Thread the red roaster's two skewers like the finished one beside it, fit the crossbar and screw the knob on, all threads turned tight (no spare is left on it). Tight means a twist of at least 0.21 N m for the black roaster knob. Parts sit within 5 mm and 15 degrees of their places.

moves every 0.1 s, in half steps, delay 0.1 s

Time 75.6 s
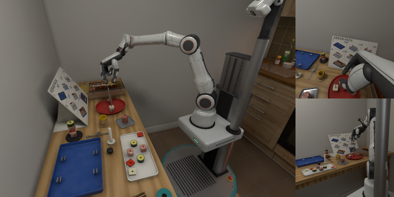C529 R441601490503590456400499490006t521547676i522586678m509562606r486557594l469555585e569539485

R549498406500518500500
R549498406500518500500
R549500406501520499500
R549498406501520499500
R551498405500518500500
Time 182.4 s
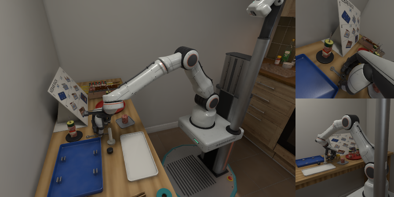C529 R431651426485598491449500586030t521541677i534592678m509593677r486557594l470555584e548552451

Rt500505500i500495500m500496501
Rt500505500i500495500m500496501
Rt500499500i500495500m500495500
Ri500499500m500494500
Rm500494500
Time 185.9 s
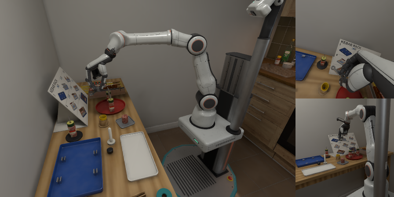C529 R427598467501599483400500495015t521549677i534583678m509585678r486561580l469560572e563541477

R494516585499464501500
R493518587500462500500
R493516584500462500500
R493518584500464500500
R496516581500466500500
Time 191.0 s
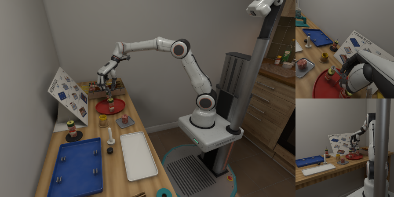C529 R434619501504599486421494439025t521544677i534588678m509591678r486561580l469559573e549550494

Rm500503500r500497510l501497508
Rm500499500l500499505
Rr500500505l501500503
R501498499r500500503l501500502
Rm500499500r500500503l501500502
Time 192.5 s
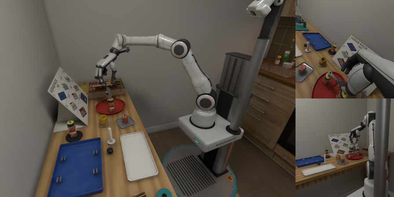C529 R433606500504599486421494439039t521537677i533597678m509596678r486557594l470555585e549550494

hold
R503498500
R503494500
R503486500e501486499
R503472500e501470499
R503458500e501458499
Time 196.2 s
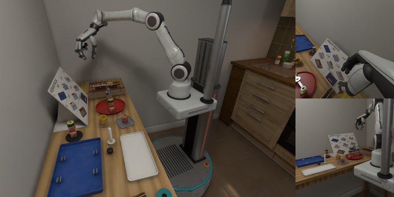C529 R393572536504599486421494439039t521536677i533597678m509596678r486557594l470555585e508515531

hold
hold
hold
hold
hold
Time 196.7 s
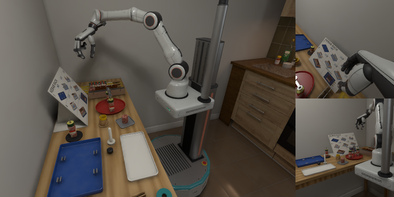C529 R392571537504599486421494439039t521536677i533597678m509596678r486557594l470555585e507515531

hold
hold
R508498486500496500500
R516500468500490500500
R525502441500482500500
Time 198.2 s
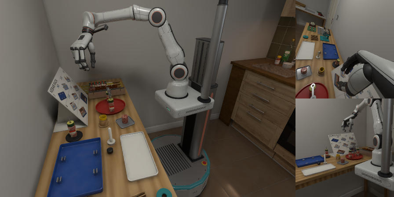C529 R413576483511599493469497405039t521536677i533597678m509596678r486557594l470555585e514509515

R539516405499470499500
R539524408499470499500
R537530411499470499500
R535536415499470499500
R535544418500470500500
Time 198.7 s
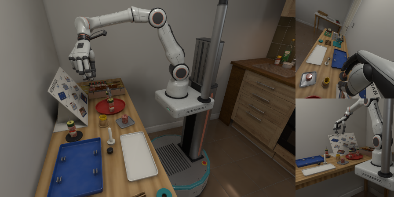C529 R423583458513599497498498400039t521536677i533597678m509596678r486557594l470555585e512511507

R534550420500470500500
R533554421500470500500
R533558424499470499500
R533560424499470499500
R533562424499470501500
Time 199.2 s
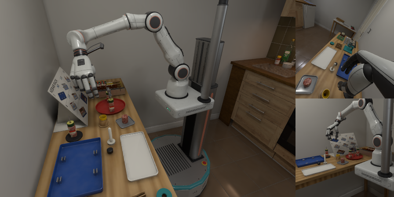C529 R432599436514599503527499404039t521536677i533597678m509596678r486557594l470555585e505516496

R533560424499472501500
R533560424500472500500
R533562424500470500500
R533562424497470500500
R534560425497470500500
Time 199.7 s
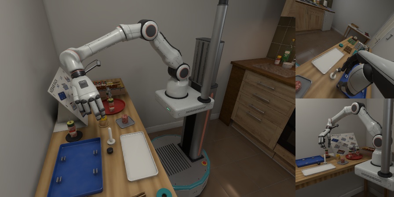C529 R440617414512599507554500416039t521536677i533597678m509596678r486557594l470555585e498526482

R534558425499470501500
R533560424499470501500
R532558428500472500500
R529554434500474500500
R522540450497482500500
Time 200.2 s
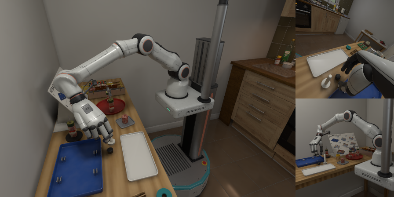C529 R448633394509599512575501434039t521536677i533597678m509596678r486557594l470555585e493543466

R513524471497488500500
R505506491
R503500500
hold
hold
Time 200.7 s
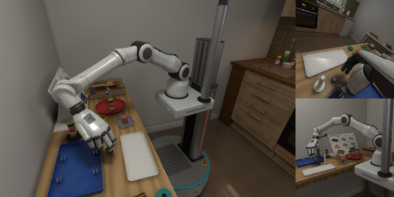C529 R450637389509599511579500438039t521536677i533597678m509597678r486557594l470555585e492547462

hold
hold
R499498504
R497498506
hold
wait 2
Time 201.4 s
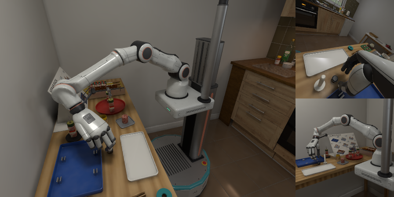C529 R450637390509599511579500438039t521536677i533597678m509597678r486557594l470555585e492547463

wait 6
R505510510
R509528514500498500500
R515548519
R518560522500498500500
R512548519
R505528510
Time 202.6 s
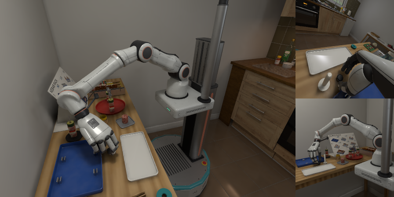C529 R453648394509599512579500439039t521536677i533597678m509597678r486557594l470555585e492547463

R500510503
hold
hold
Rt500504500i500498500m500498500
Rt500506500i500496500m500495500
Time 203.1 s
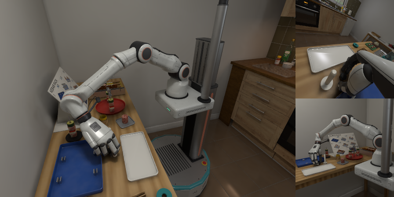C529 R453651394509599511580500439038t521537677i533596678m509596678r486557594l470555585e492548463

Rt500506500
Rt500505500i500496500m500495500
Rt500504500i500496500m500495500
Rt500504500i500496500m500495500
Rt500499500i500496500m500501500
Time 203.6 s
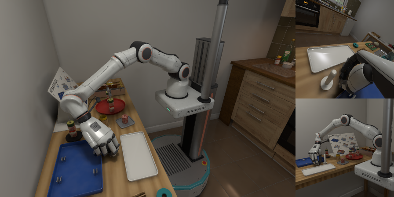C529 R453651394509599511580500439025t522543677i533590678m509589678r486557594l470555585e492548463

Rt500505499i500499500m500498499
Rt501512497i499497499m500495498r500501497l500501497
Rt501515496i499496499m500493498r500500496l501500496
Ri499495498r500500496l501501496
Rt501513496i499494498m499493497r500500496l501501496
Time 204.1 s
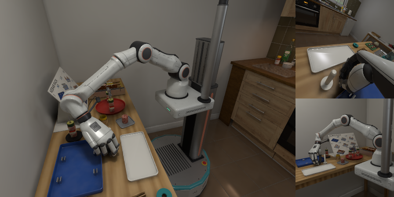C529 R453651394509599511580500439023t522545677i533590678m509589678r486557591l470556581e492548463

Ri499493498r500500496
Rr500500496l500501497
Rm500493498r499501496l500501497
R503494503
R501482501r500501496l500501497
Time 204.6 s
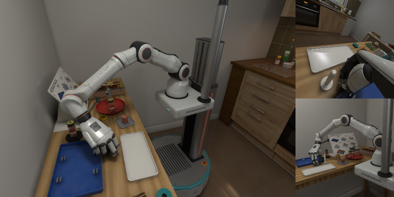C529 R453651394509599511580500439023t522545676i533590678m509589678r486557585l470558576e492548463

R500466503
R496446507500504500500r500501497l500501497
R490430510500512500500
R482428513500524500500r499502498
R475434518500532500500
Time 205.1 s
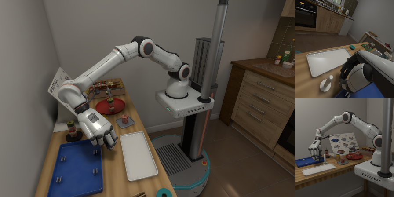C529 R450636396509599510573500432023t522545676i533590678m509589678r486559580l469559572e494540467

R472438521500534500500t500515496i499493498m500492497r499502499
R471436522500536500500t501516496i499492498m500491497r500502499
R472436521500536500500t501518495i499491498m500490496
R472436521500536500500
R472438521499536501500
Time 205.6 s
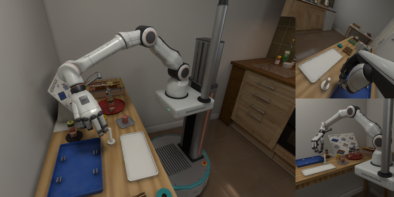C529 R443619400513599507546500411022t521545676i534589678m509589678r486561579l469559572e498528477

R472438524499536501500
R475440523500536500500
R475442523500536500500
R476448529500536503500
R477456536500534503500
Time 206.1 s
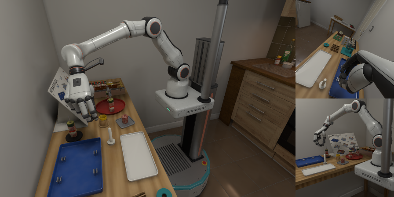C529 R435604407514599502512500401022t521545676i534589678m509589678r486561579l469559572e506518486

R482462543500536500500
R482470549500536500500
R485478554500536503500
R488484560500534503500
R491490565500534500500
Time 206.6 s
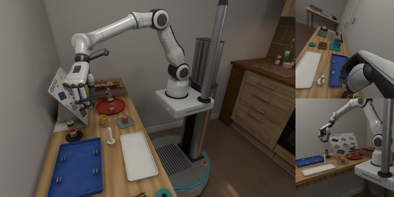C529 R431597418513599497481499402022t521545676i534589678m509589678r486561579l469559572e514511494

R492496570500536500500
R492498570501536501500
R492498570501534501500
R492498570501534501500
R494498571503536500500
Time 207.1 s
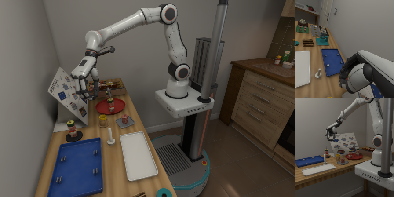C529 R428596437512599492449499414022t521545676i534589678m509589678r486561579l469559572e526505503

R494496571503536500500
R492498570501534501500
R492498570501534501500
R492498570503534500500
R494498568503536500500
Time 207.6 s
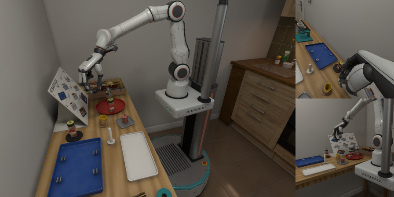C529 R425596458508599488420499439022t521545676i534589678m509589678r486561579l469559572e539501510

R494500568503536500500
R498502569504536501500
R501504566504534501500
R506506566503534500500
R511508565503536500500
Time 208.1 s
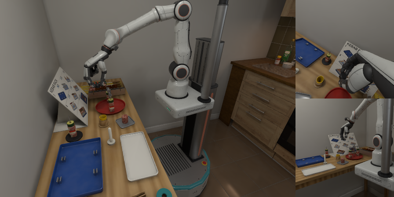C529 R424597474504599486406499467022t521545676i534589678m509589678r486561579l469559572e547501512

R515510566503536500500
R519512562503534500500
R523516563503536500500
R526516563503536500500
R528518561503536500500
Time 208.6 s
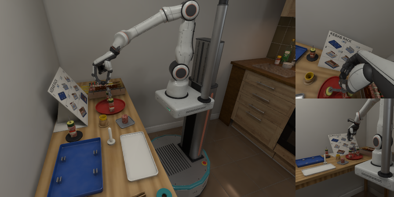C529 R430601493498599485400499505022t521545676i534589678m509589678r486561579l469559572e560501513

R526518560504534498500
R526518560504534498500
R526516554504532498500
R520512540504524498500
R511506527504514498500
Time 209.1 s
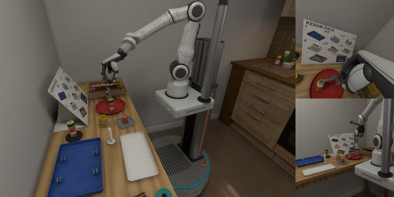C529 R436606508494599486406499534022t521545676i534589678m509589678r486561579l469559572e568502513

R505502513504506498500
hold
hold
hold
hold
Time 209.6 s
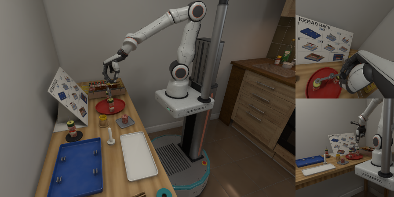C529 R437606509494599488407499537022t521545676i534589678m509589678r486561579l469559572e568502513

R500500500
R501502499
Rt503518495i498491497
hold
hold
hold
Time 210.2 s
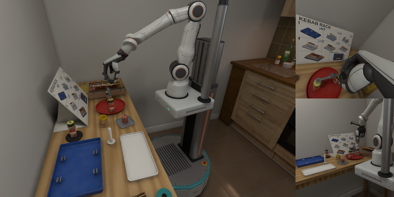C529 R437606509494599488407499537022t523545677i533589678m509588678r486561579l469559572e568502513

Rt500512497i499494498m499494498
hold
hold
R497502494
R494504486
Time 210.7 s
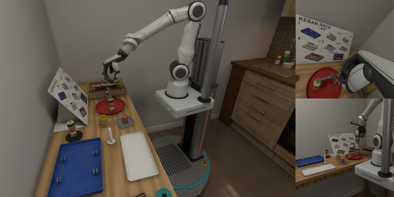C529 R437606509494599488407499537023t522545677i533589678m508588678r486561579l469559572e567502513

R489506473499500499500
R486508465
R488514466t501514496m500493497
R489516473t501516496i499492498m500492497
R494516486497500500500t501514496i499493498m500493497
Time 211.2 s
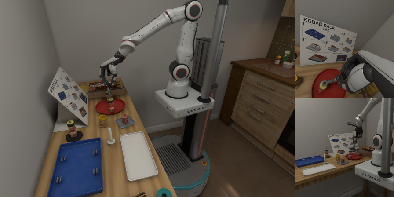C529 R434609501495599488407500537023t522545677i533589678m508588678r486561579l469559572e562501514

R498518496
R500516500
R497508500t500514496
R499506501t500516496
Rt501517495i499492498m500492497
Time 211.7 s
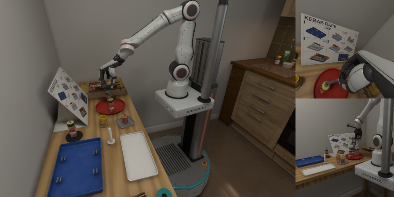C529 R433613500495599487407500537022t522545677i533589678m509588677r486561579l469559572e558501513

hold
hold
R500500500
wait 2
R500502500500512500500t502525492i499489496m499488495r499500501l500500501
R500502500500524500500t502531489i498486495m499486494r499500500
R500500500500528500500t503534488i498485495m499485494
